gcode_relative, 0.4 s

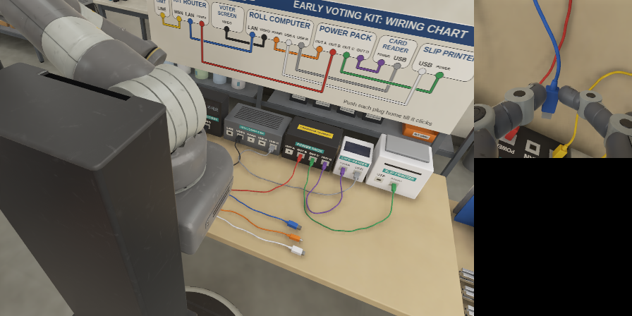R 506 325 94, 9 1 -100, -48 88 -3, 11, tips 0 -19 175, 30 95 176, 0 15 177, -30 95 177. Base. Camera -259 -245 775, 71 25 -66, 38 -92 6

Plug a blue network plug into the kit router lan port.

G91 G1 X46.9 Y43.5 Z-12.7 A0.0 B-0.5 C-17.7 S0.2
